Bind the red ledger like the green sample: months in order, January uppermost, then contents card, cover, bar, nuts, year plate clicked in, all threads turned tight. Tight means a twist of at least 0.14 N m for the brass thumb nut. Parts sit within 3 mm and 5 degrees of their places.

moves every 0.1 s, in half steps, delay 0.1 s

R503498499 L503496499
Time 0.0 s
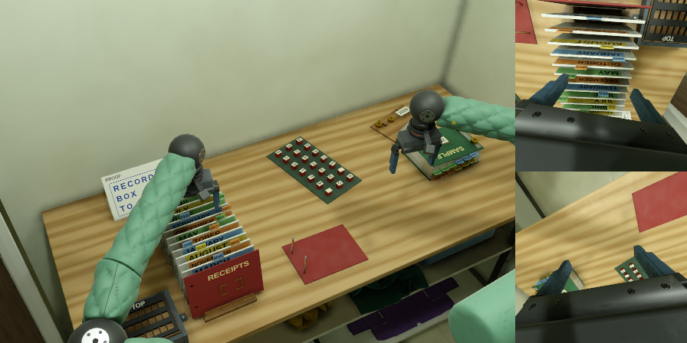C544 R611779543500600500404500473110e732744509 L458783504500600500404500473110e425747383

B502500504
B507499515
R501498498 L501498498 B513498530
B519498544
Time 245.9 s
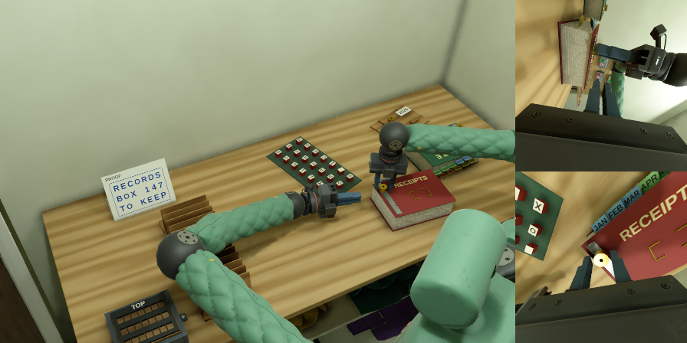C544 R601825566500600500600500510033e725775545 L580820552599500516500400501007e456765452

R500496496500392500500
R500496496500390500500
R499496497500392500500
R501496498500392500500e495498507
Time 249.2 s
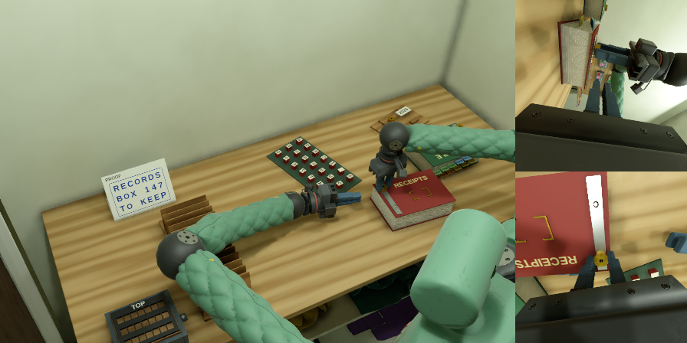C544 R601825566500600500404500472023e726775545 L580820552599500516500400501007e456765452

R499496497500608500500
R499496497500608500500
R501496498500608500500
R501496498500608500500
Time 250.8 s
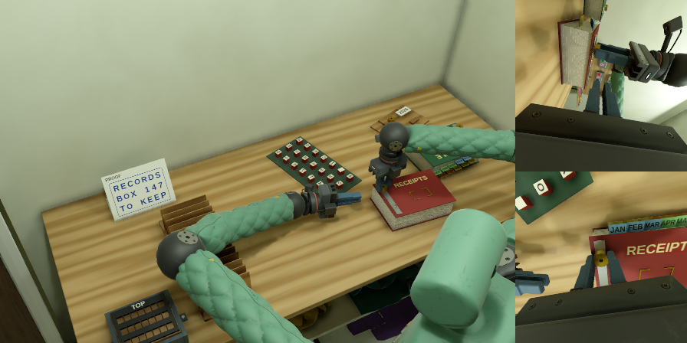C544 R601825566500600500596500527023e725775545 L580820552599500516500400501007e456765452

R501496498500606500500
R501496498500608500500
R499496497500608500500
R499496497500608500500e495498507
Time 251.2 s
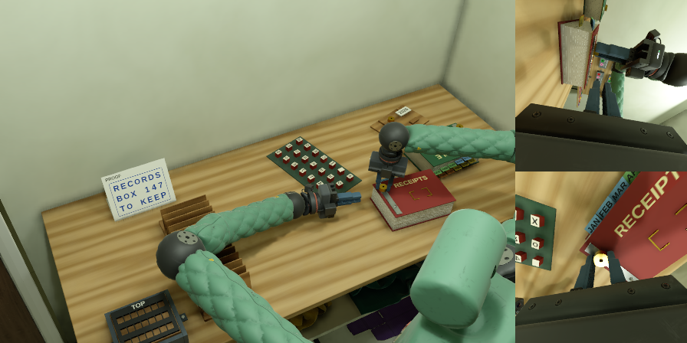C544 R601826566500600500588500452023e725775546 L580820552599500516500400501007e456765452

R499496497500608500500
R499496497500606500500
R501496498500586500500
R501496498500542500500
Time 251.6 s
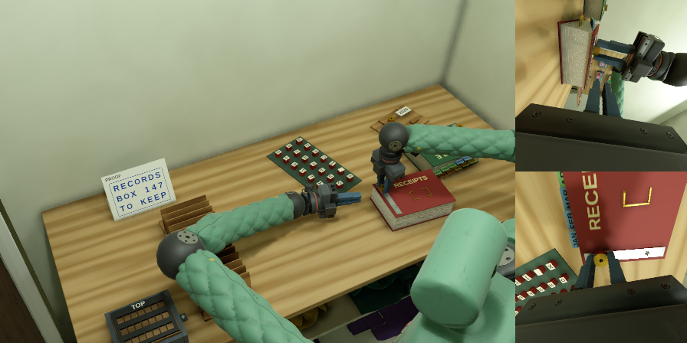C544 R601826566500600500529500404023e725775546 L580820552599500516500400501007e456765452

hold
hold
R499496497502500501510
hold
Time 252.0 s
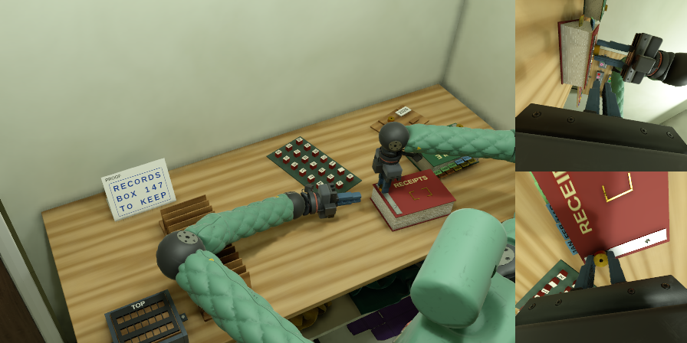C544 R601826566500600500519500402023e725775545 L580819552599500516500400501007e456765452

hold
hold
R502496496500492500500
R502496496500456500500
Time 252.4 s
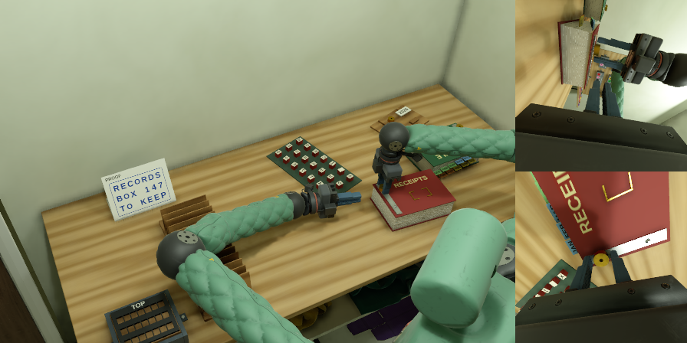C544 R601825566500600500519500402033e725775545 L580820552599500516500400501007e456765452

R499496497500416500500
R499496497500398500500
R499496497500392500500
R501496498500392500500
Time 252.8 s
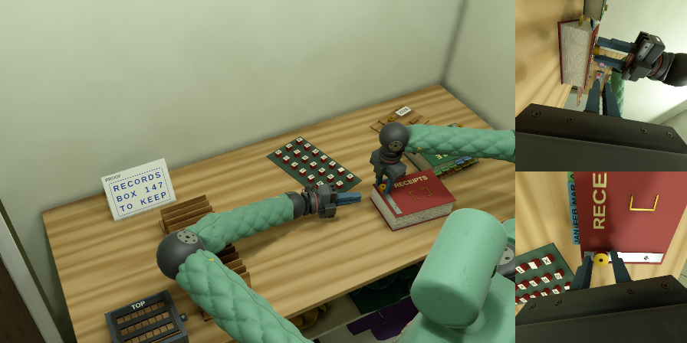C544 R601825566500600500571500430033e725775545 L580820552599500516500400501007e456765452

R501496498500394500500
R501496498500392500500
R500496496500394500500
R500496496502392501500
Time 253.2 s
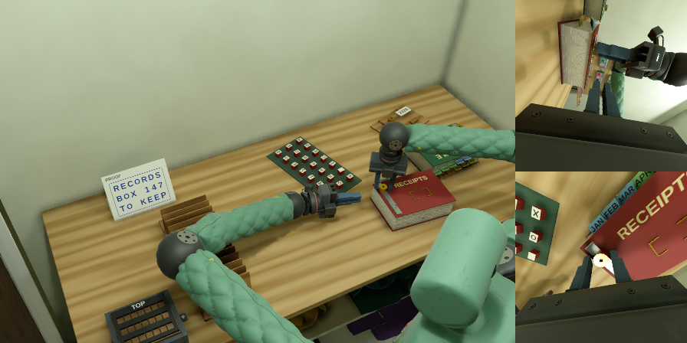C544 R601825566500600500600500500033e725775545 L580820552599500516500400501007e456765452

R499496497502392501500
R501496498500394500500e495500507
R501498498500390500500
R499496497500392500500
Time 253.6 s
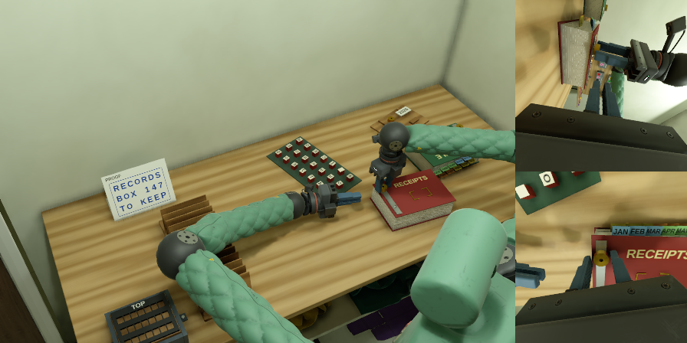C544 R601825566500600500571500570033e726775545 L580820552599500516500400501007e456765452

R499496497500390500500
R499496497500392500500
R502498496500394500500
R500496496500394500500
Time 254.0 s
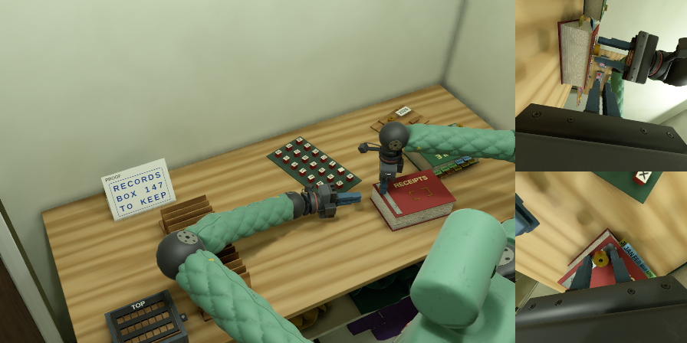C544 R601825566500600500500500600033e725775545 L580819552599500516500400501007e456765452

R499496497502394501500
R499496497502394501500
R501496498500392500500
R501496498500392500500e495498507
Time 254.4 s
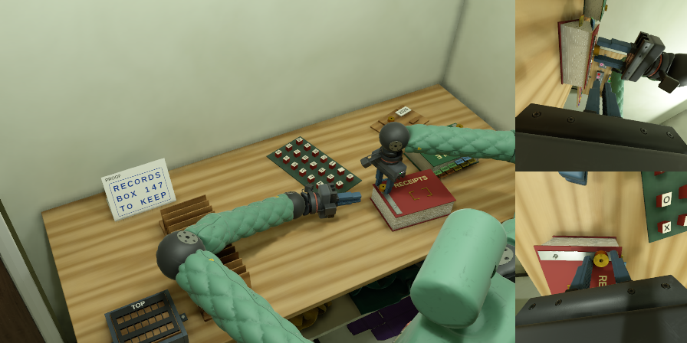C544 R601825566500600500429500570033e726775545 L580819552599500516500400501007e456765452

R501498498500394500500
R499496497500394500500
R500496496500390500500
R499496497500392500500
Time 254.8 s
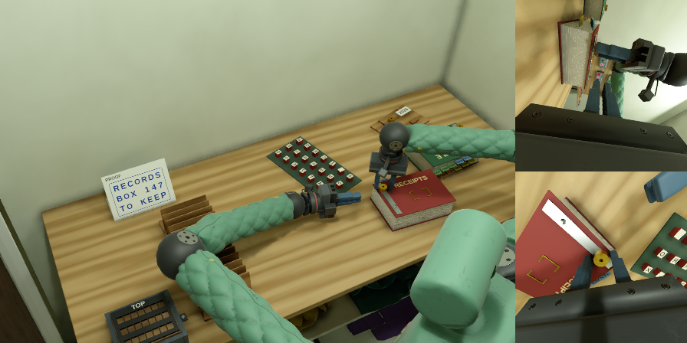C544 R601825566500600500400500500033e726775545 L580819552599500516500400501007e456765452

R501496498500392500500
R501496498500394500500
R501496498502400501500
R500498496502438501500
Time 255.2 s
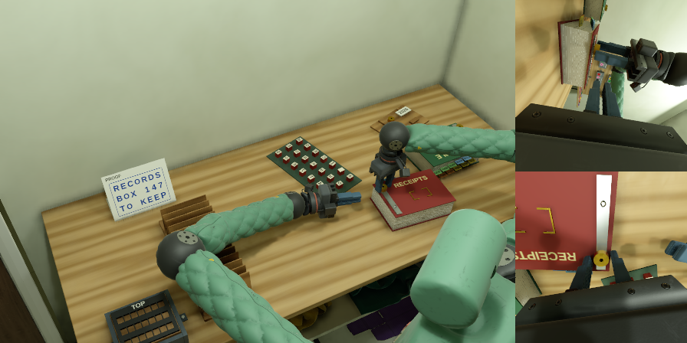C544 R601825566500600500429499429033e726775545 L580820552599500516500400501007e456765452

R500498496501476498500
hold
R499498497500500500500
hold
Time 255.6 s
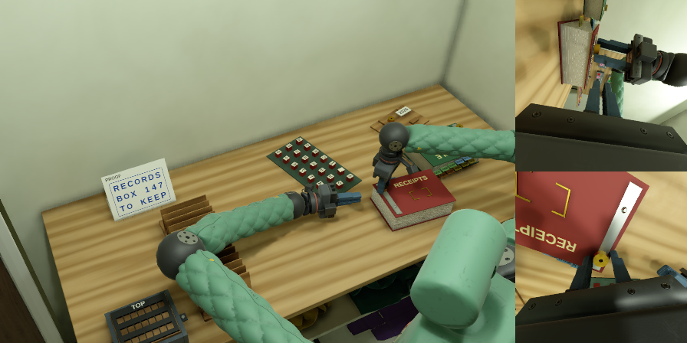C544 R601826566500600500444500417033e725775545 L580820552599500516500400501007e456765452

R501496498500500500467
hold
hold
hold
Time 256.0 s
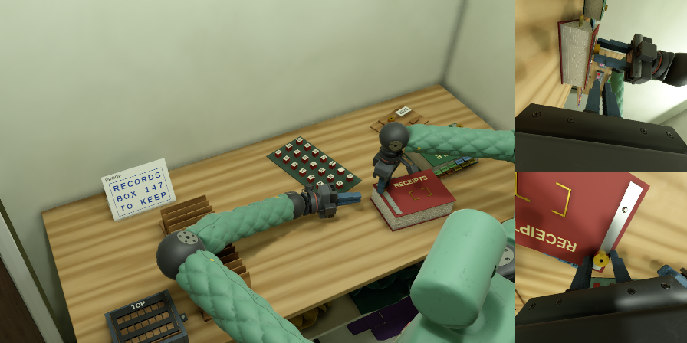C544 R601826566500600500444500417024e725775545 L580819552599500516500400501007e456765452

hold
hold
R499498497500524500500
R499498497500566500500
R499496497500596500500
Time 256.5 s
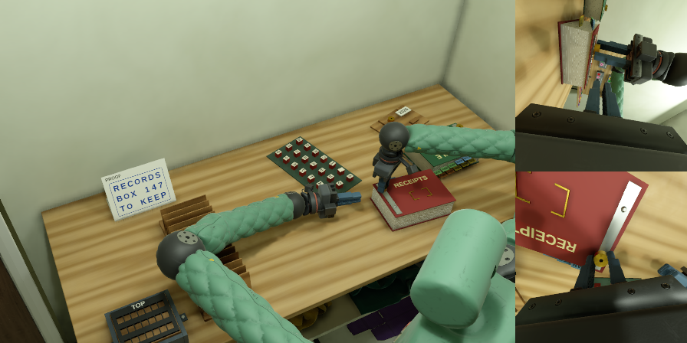C544 R601826566500600500434500425023e725775545 L580819552599500516500400501007e456765452

R499496497500604500500
R499496497500606500500
R499496497500608500500e495498507
R499496497500610500500
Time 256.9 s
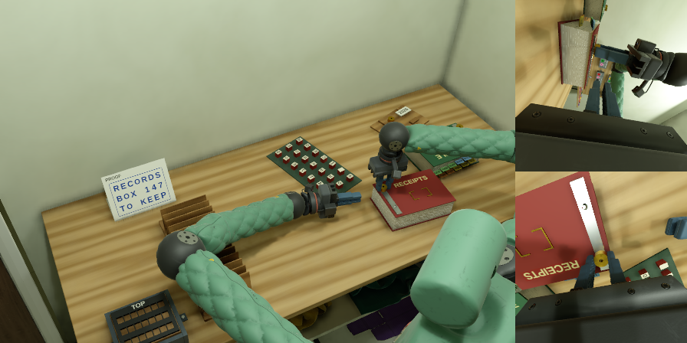C544 R601826566500600500400500491023e725775545 L580820552599500516500400501007e456765452

R499496497500610500500
R499496497500610500500
R499496497500608500500
R499496497500608500500
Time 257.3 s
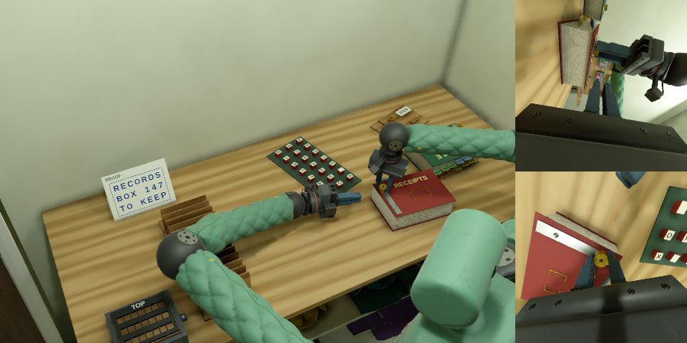C544 R601826566500600500424500565023e725775545 L580820552599500516500400501007e456765452

R499496497500608500500
R499496497500606500500
R499496497500608500500
R499496497500606500500
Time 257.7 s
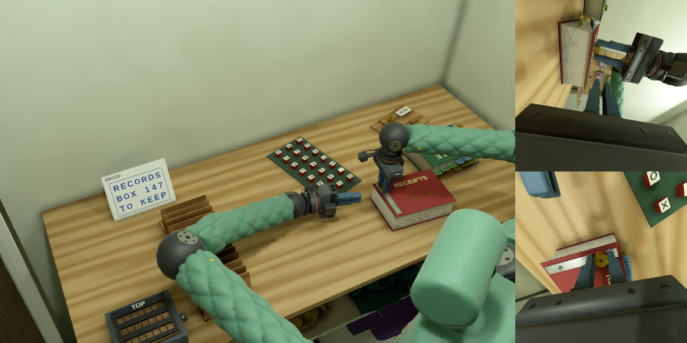C544 R601826566500600500492500600023e725775545 L580820552599500516500400501007e456765452

R499496497500606500500
R500496496500608500500
R500496496500608500500e495498507
R500496496500606500500
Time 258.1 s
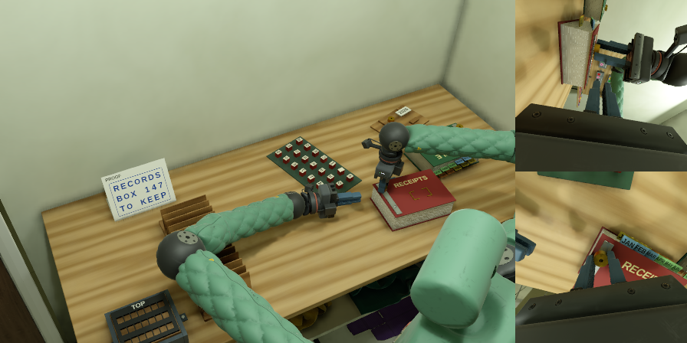C544 R601826566500600500565500576023e725775545 L580820552599500516500400501007e456765452

R499496497500606500500
R499496497500610500500
R499496497500606500500
R500496496500608500500
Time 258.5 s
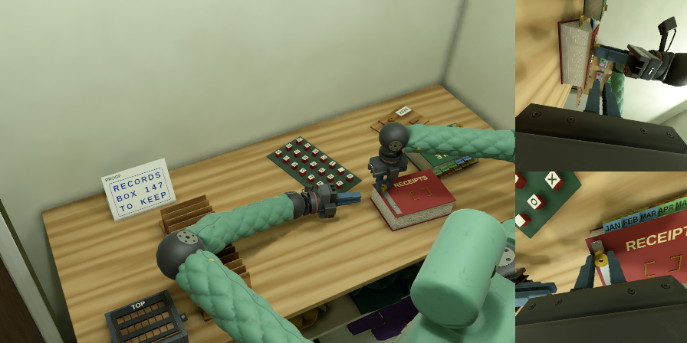C544 R601826566500600500600500508023e725775546 L580819552599500516500400501007e456765452

R500496496500608500500
R500496496500608500500
R499496497500608500500
R499496497500610500500
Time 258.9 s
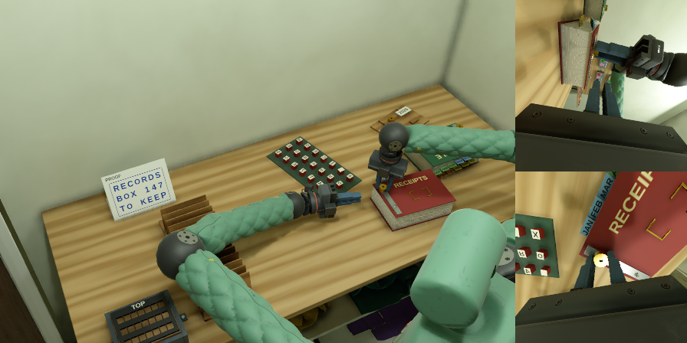C544 R601826566500600500577500436023e725775545 L580820552599500516500400501007e456765452

R499496497500608500500
R499496497500586500500
R499496497500542500500
hold
